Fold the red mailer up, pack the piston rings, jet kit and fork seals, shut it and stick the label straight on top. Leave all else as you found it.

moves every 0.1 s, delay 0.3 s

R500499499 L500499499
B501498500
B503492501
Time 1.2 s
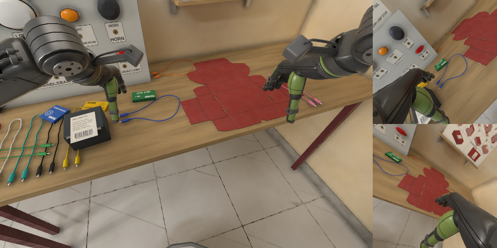C547 R556568338500600499489501599096t515488623i521606624m504606625r487607622l472604602e616505264 L454576346500600500511500401096t515512623i521394624m504394625r487393622l472396602e390550292

R500499499 L500499499 B505484502
B507477503
B510469504
B513462505
B515456506
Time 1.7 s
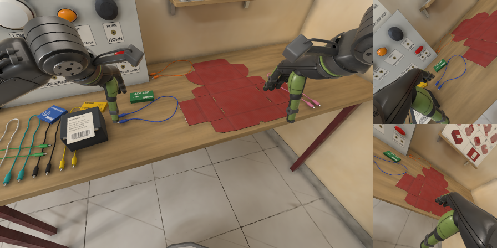C547 R556568338501600499489501599096t515488623i521606624m504606625r487607622l472604602e616505264 L454576346500600500511500401096t515512623i521394624m504394625r487393622l472396602e390550292

B516451506
B518447507
B519443508
B520440508
B521437508
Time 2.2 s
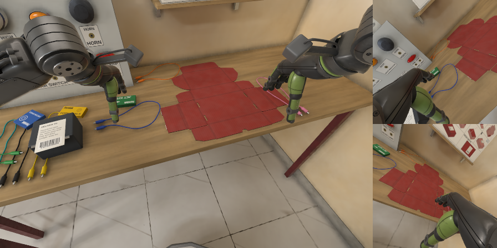C547 R556568338500600499489501599096t515488623i521606624m504606625r487607622l472604602e614505262 L454576346500600500511500401096t515512623i521394624m504394625r487393622l472396602e387550291

B521436508
B521436508
B521437508
B521439508
B519442508
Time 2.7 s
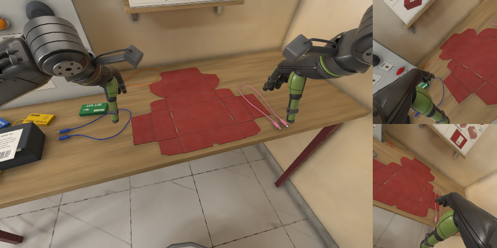C547 R556568338500600499489501599096t515488623i521606624m504606625r487607622l472604602e613505262 L454576346500600499511500401096t515512623i521394624m504394625r487393622l472396602e386550291

B518445507
B517450506
B515455506
B513461505
B511467504
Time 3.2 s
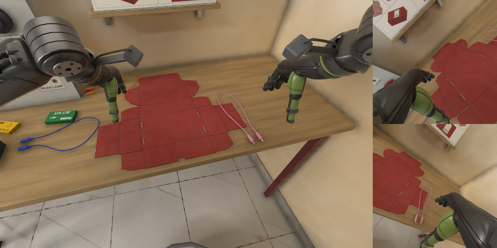C547 R555568338500600499489501599096t515488623i521606624m504606625r487607622l472604602e613505262 L454576346500600499511500401096t515512623i521394624m504394625r487393622l472396602e387550291

B508475503
B506482503
B503490502
hold
hold
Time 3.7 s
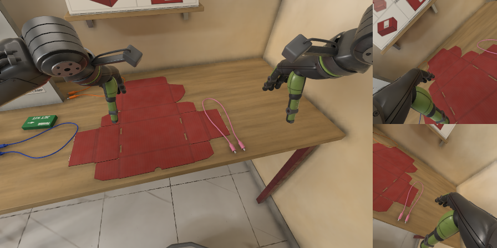C547 R555568338500600499489501599096t515488623i521606624m504606625r487607622l472604602e614504263 L454576346500600499511499401096t515512623i521394624m504394625r487393622l472396602e387550291

hold
hold
hold
R500498499 L500498499
R499492498e500492500 L499492499e500493500
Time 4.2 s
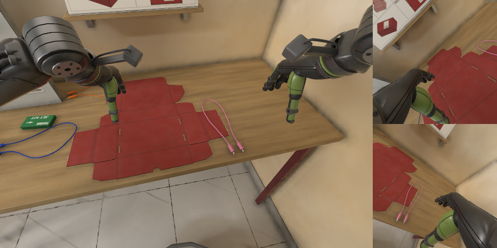C547 R556568338500600499489501599096t515488623i521606624m504606625r487607622l472604602e616504264 L454576346500600500511500401096t515512623i521394624m504394625r487393622l472396602e390550292

R499483498e500484500 L499483498e500484500
R499476499e500479500 L499476499e500478500
R500475499e500478499 L499475499e500477500
R500476499e500478500 L500476499e500478500
R500480499e500479501 L500481499e500480500
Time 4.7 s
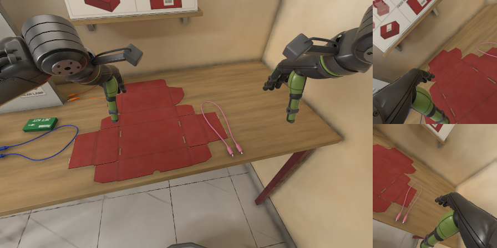C547 R555568338500600499489501599096t515488623i521606624m504606625r487607622l472604602e616506264 L454576346500600500511500401096t515512623i521394624m504394625r487393622l472396602e390551292

R499489499e500486501 L500489499e500488500
hold
hold
hold
hold
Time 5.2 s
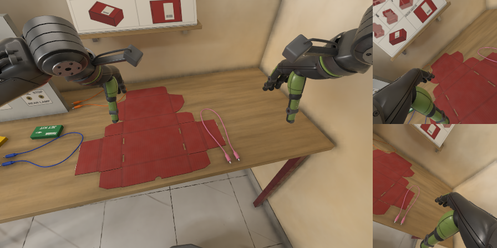C547 R555568338500600499489501599096t515488623i521606624m504606625r487607622l472604602e616505264 L454576346500600499511500401096t515512623i521394624m504394625r487393622l472396602e390550292

R500498499
Lm500502500
Li498500500m500519499r500511501l500502501
Li496500500m500544485r500542494l502524507
Li495500500m501555462r502563467l506554496
Lm502541456r503551448l507561468
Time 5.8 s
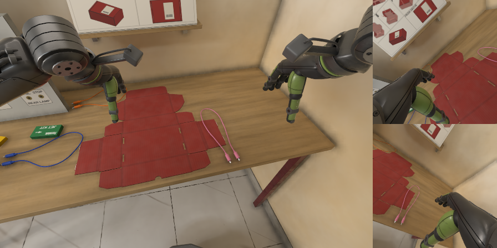C547 R555568338500600499489501599096t515488623i521606624m504606625r487607622l472604602e616504264 L454576346500600500511500401096t515512623i521394624m504395625r487393622l472396602e390550292

Li498500500m502517469r502523457l505538455
Ll501510466
Lm500501494l500499484
Lm500500496r500500498
Rt507504501i500503499m500501500 Lm500500497r500499496l501500496
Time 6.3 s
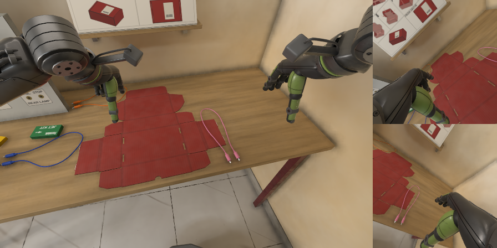C547 R555568338500600499489501599096t515488623i521606624m504606625r487607622l472604602e616504264 L454576346500600500511500401072t515512623i516395624m506456579r490460572l479462570e390550292

Rt537527501i501509496m500509499r500504499 Lr500500498
Rt558557487i503525486m500522495r499513495l497504497 Lr500500498
Rt550582467i505530479m500539482r496528485l494509493 Lr500500498
Rt510587453i505527478m500535479r496531480l490516486
Rt485561464i503516485l491516485
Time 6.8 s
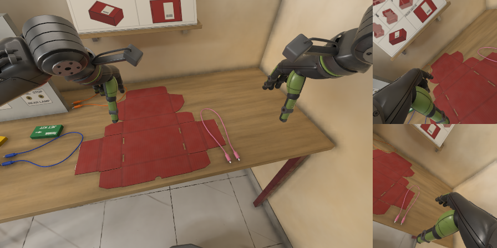C547 R555568338500600499489501599095t539502625i522611622m504612625r487609621l472604602e616504264 L454576346500600500511500401072t515512623i515394624m506456575r490460568l479461560e390550292

Ri501506494r498509492l494508492
Rt488509495i499500500m501500500
Rt495494506i493473520m500478515r500491507l499499501
Rt492479512i490441528m500425517r502450521l502477512
Rt484465511i493421520m501400482r506410500l511438506
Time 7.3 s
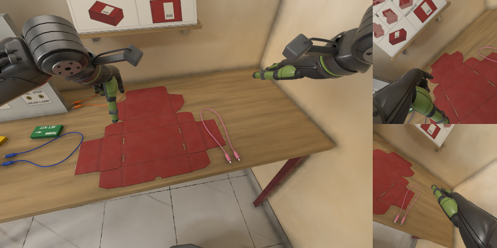C547 R555568338500600499489501599031t562600576i527641600m504651604r483643600l461619590e616504264 L454576346500600500511500401072t515512623i515394624m506456575r490460566l479461559e390550292

Rt471457500i497438506m502422455r507414461l515425477
Rt473464494m502467456r505451447l511449457
Ri501486497m501494480l507483464
Rt491490497m500499494l503499485
Rt496497497i501494498m500500498r500500497l501500495
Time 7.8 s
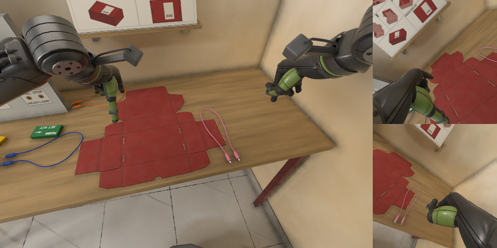C547 R555568338500600499489501599000t536561586i516558627m505546586r489544588l472544586e616504264 L454576346500600500511500401072t515512623i515394624m506456575r490460566l479461559e390550292

R500499499t498498498i500497499
R503499501501501500500t498499499
R508500503502502501500
R514500506503503501500
R520501509504504501500
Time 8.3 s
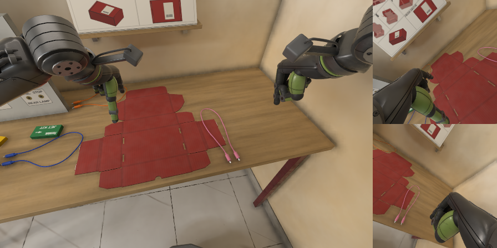C547 R556568338500600499489501599000t522545581i517548625m506544574r490541567l477539560e616504264 L454576346500600500511500401072t515512623i515394624m506456575r490460566l479461559e390550292

R525504511505505502500
R528507513506506502500e518528494
R530511513507507502500
R531515513507507503500
R530520514506507503500
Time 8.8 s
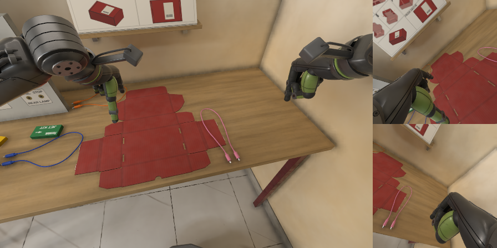C547 R566569343497600507496493600000t521545581i517548625m506544574r490541567l478539559e621511261 L454576346500600500511500401072t515512623i515394624m506456575r490460566l479461559e390550292

R527525514506507502500e513544499
R521530514506507502500e512551501
R514535514506505502500e507554505
R506538515506504501500e504556507
R495540515506502501500e497557512
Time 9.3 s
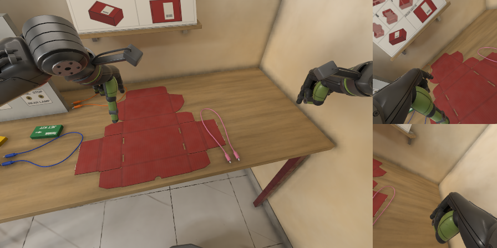C547 R582580352493598519510482598000t521545581i517548625m506544574r490541567l478539559e630533258 L454576346500600500511500401072t515512623i515394624m506456575r490460566l479461559e389550292

R484540515505500501500e492557515
R472537516506498501500e487554519
R462534516507497500500e482551522
R454528515507495499500e477547524
R447522514508494499500e474542525
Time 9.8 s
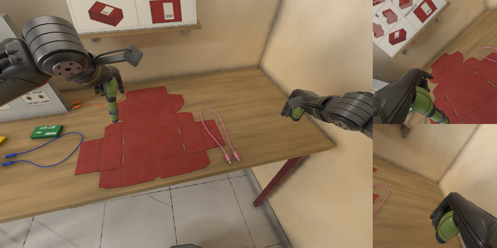C547 R581602361491595529515472595000t521545581i517548625m506544574r490541567l478539559e631563263 L454576346500600500511500401072t515512623i515394624m506456575r490460566l479461559e389550292

R442516512509493499500e471537526 L499500498
R440509510510492498500e470532526
R440501508511492497500e469526525
R442496506511492497500e469520524
R446493504511492497500e471515522
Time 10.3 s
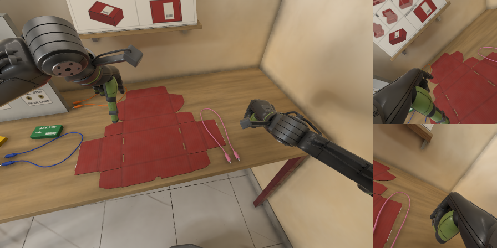C547 R554616370488590541504459591000t521545581i517548625m506544574r490541567l478539559e618588276 L454576346500600499511500401072t515512623i515394624m506456575r490460566l479461559e389550292

R452491502511493496500e474512520
R458489500510494497500e477508517
R466489499508494498500e481505514
R474491498506496498500e486503510
R483494498505497498500e490502507
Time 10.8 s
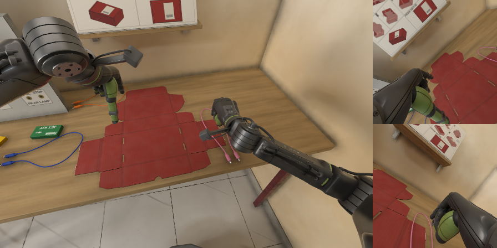C547 R525613373487581557489442581000t521545581i517548625m506544574r490541567l478539559e602598289 L454576346500600499511499401072t515512623i515394624m506456575r490460566l479461559e390550291

R492496498
hold
hold
hold
hold
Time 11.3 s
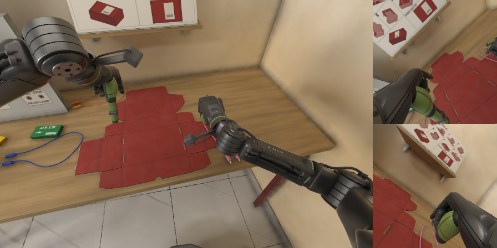C547 R515610373486577563482436575000t521545581i517548625m506544574r490541567l478539559e595600294 L454576346500600500511500401072t515512623i515394624m506456575r490460566l479461559e390550291

hold
R500498499
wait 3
R500520499 L501507502499507499500t500490502i500510502
R500540499 L502515505498514497500t500488501i500511501
R500537498500500501500 L502519506498517496500t500487501i500513501
R500521499e498507493 L502519506498517496500t500491497i500507498
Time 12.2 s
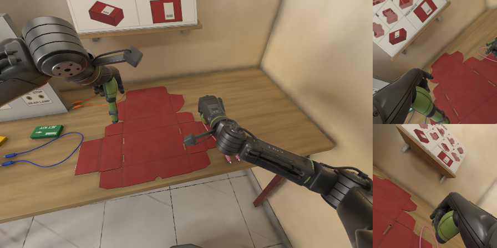C547 R515610373486577563482436575000t521545581i517548625m506544574r490541567l478539559e595600294 L454576346500600500511500401072t515512623i515394624m506456575r490460566l479461559e390550291

R501509499e500501499 L503519505498517496500t500496499i500506496
L503519505498517497500t500497497i500503498
L503519505498517497500t500494501i500506500m500500499
L503519505498517496500t500500499i499500500
R500499499 L503518506498517496500t500498501i500502500
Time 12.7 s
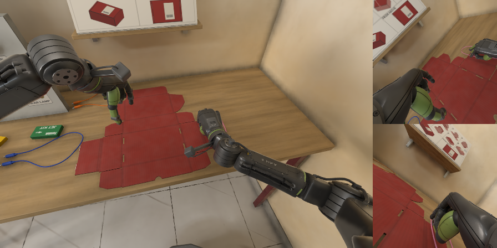C547 R515625373485577562483436575000t521545581i517548625m506544574r490541567l478539559e594605289 L456586349505600494481495402047t515496623i516411624m506456575r490460566l479461559e386557287

L503518506498517496500t500493501i500507499m500500498r500499498l500500498
L503519506498517497500t500502500i500498499m500500501r500499500l500500501
L503519505499517497500t500503497m500500501r500500501l500500501
L503518505499517496500
L503518506498517496500
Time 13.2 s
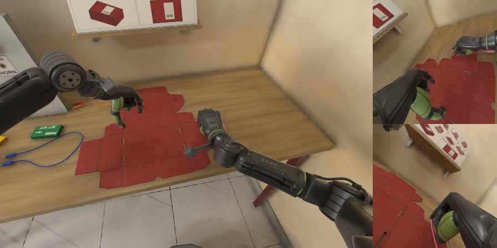C547 R515625373485577562483436575000t521545581i517548625m506544574r490541567l478539559e594605289 L457597352509599487450493414040t515492623i515416623m506456573r490460566l479461559e387564287

L504519506498517497500
L503519505498517497500
L503519506498517497500
L503519506498517497500
L503519506498517497500
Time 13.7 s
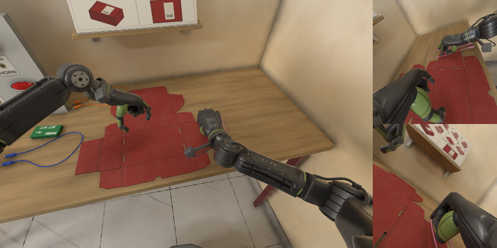C547 R515625373485577562483436575000t521545581i517548625m506544574r490541567l478539559e594605289 L459608356510598481425495435045t515494620i515412622m506456574r490460566l479461560e392571290

L503519506498517497500
L504519505498517497500
L504517505498516497500
L502510503499510498500
hold
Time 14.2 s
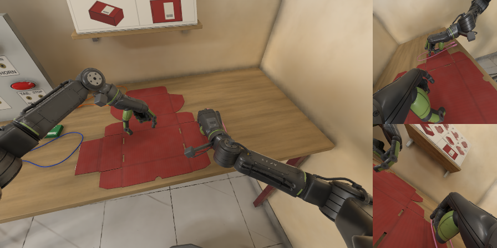C547 R515625373485577562483436575000t521545581i517548625m506544574r490541567l478539559e594605289 L460619359509596473407498462045t515494620i515412622m506456574r490460566l479461560e403576297

hold
L499498498501500501500
hold
hold
hold
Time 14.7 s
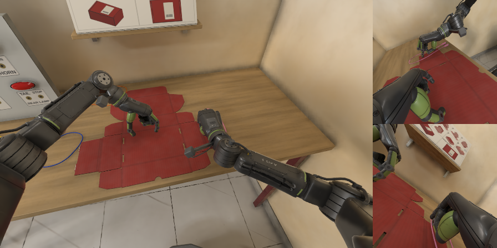C547 R515625373485577562483436575000t521545581i517548625m506544574r490541567l478539559e594605289 L461624361508595469403500477045t515494620i515412622m506456574r490460566l479461560e411577302

hold
hold
L500498498
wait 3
R503506498 L501507498e501500500
R506513497 L502515497
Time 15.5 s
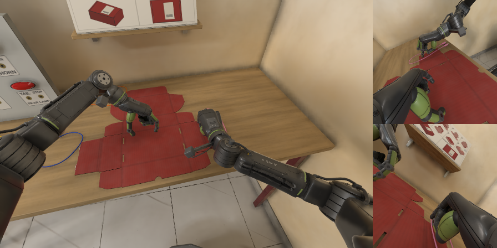C547 R515625373485577562483436575000t521545581i517548625m506544574r490541567l478539559e594605289 L461624360507595470403500477045t515494620i515412622m506456574r490460566l479461560e411577302

R508516496 L502516497
R507514497 L502513497
R504509498 L500506498
L500501498
hold
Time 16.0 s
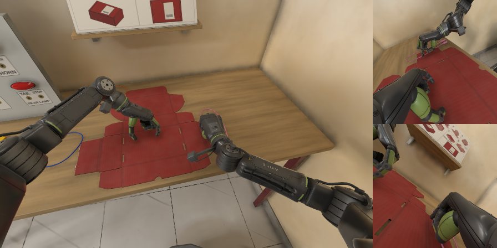C547 R517630372485577562483436575000t521545581i517548625m506544574r490541567l478539559e595607287 L462630360507595470403500477045t515494620i515412622m506456574r490460566l479461560e411578301

hold
L499499499
L499502499
L500505499
R500499499 L501506499
L500507498t498499501
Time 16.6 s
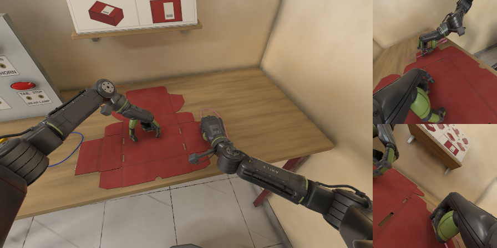C547 R518632372485577562483436575000t521545581i517548625m506544574r490541567l478539559e595607285 L462631359507595470403500477045t515494620i515412622m506456574r490460566l479461560e412579301

L500510498
L500513498t497499501
L500515497
L500517497
Lt495498500
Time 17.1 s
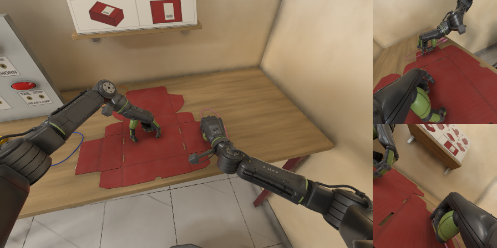C547 R518632372485577562483436575000t521545581i517548625m506544574r490541567l478539559e595607286 L462632361506595471403499477046t517495621i516413622m506456574r490460566l479461560e413580302

Li498498501
Lt494497500
Lt493497499
Lt493496499i497497500
R500501501 L499519496
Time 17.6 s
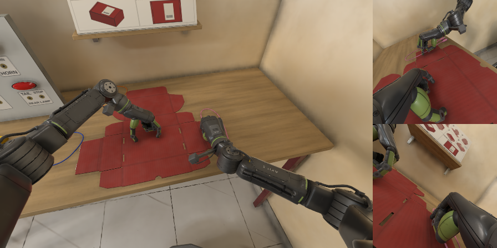C547 R518632373485577563483436575000t521545581i517548625m506544574r490541567l478539559e595607286 L462632361506595471403499478046t518496621i516413622m506456574r490460566l479461560e414580303

R500502501 Lt492495499i497497500
R500502501 L500519497t495495499
R500502501 Lt496495499
R502503502 Lt496494499
R506503503
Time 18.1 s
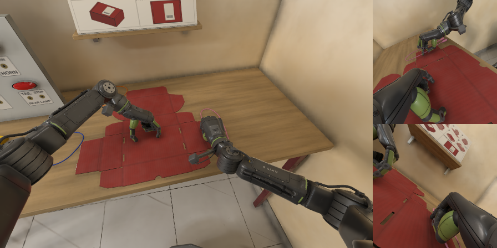C547 R518632373485576563483436575000t521545581i517548625m506544574r490541567l478539559e595608287 L462632361507595471403500477046t517495620i515412622m506456574r490460566l479461560e413580303

R511503503i500499500 Lt496493500i497499501
R514504504 Lt496492499
R515504505
R516504505 Li497500501
R517504505
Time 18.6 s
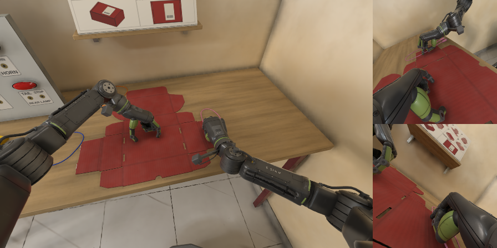C547 R521633373485576563483435574000t521545581i517549625m506544574r490541567l478539559e597607286 L461632361507595471403500478045t517493620i515411622m506456574r490460566l479461560e413580303

R518504505
R518504505 Li497500500
R517504505
R515504504i500498499 Lt495498500
R515505504
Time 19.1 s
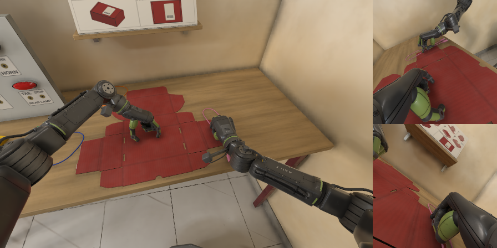C547 R529633375485576563483435574000t521544581i517548625m506544574r490541567l478539559e602605284 L462632361508595471403502477040t518489619i515412622m506456574r490460566l479461560e413580303

R513505504
R512505504
R512505504 Lt495499500
R511504504 Lt494499500
R512503504
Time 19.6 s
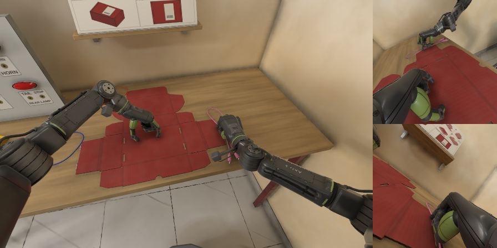C547 R535633376484576563483435574000t521544581i517547624m506544574r490541567l478539559e606602281 L462632361508595471403501478040t517489619i515412622m506456574r490460566l479461560e413580303

R512503504
R507503503 Lt495499500i498499500
hold
Li498498500
Li498498501
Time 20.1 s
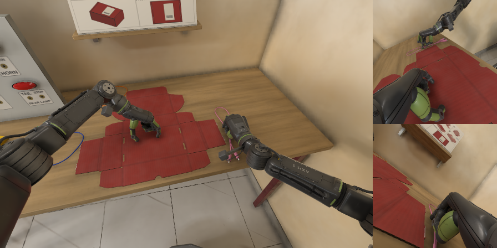C547 R541634377485576563483435574000t521544581i517546624m506544574r490541567l478539559e608600280 L462632361508595471403501478041t517490620i515413622m506456574r490460566l479461560e413580303

R499499501
R497489499498500499500i500501500
R494478495496500499500 Li498497501
R487473487492501498500i500501500
R481474479487500497500
R478475475483500495500 Li498496500
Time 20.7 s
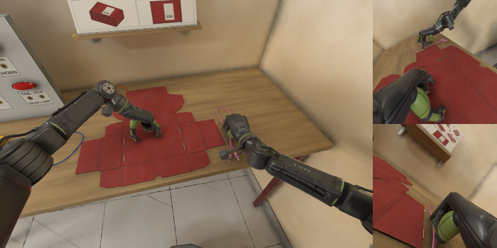C547 R541632376485577562482436575000t521544581i518545624m506544574r490541567l478539559e609599280 L462632361508595471403501477041t518491620i515413622m506456574r490460566l479461560e413580303

R478477475483500495500
R485486484489499497500i500501500 Li498496500
hold
hold
Ri499503501 Li498496501
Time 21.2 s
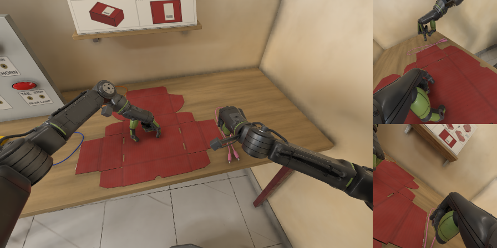C547 R532618364491590543480456588000t521544581i518545624m506544574r490541567l478539559e610590289 L462632361508595471403501477041t518491619i515413622m506456574r490460566l479461560e413580303

Li497496501
Ri500502501 Li497495501
R500500503i500502501
R500501504
hold
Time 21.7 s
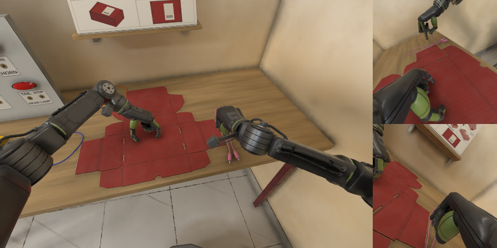C547 R530617362491591540479459589000t521544581i518546624m506544574r490541567l478539559e609590291 L462632361508595471403501477041t518491619i515413622m506456574r490460566l479461560e413580303

R499501503 Li497494500
hold
hold
R500501501
Rt500500506i499508502e501497501
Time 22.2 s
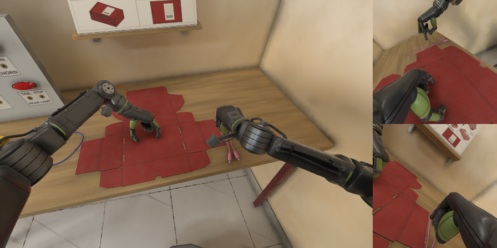C547 R530617363491591540479459589000t521544581i518547624m506544574r490541567l478539559e609590291 L462632361508595471403502477041t518490619i515413622m506456574r490460566l479461560e413580303

Rt499494525i497526505 Li497494500
Rt496472541i497542503l501500500 Lt494500501
Rt495449535i499549498
Rt496453518i500536495 Li497493499
Rt498469501
hold
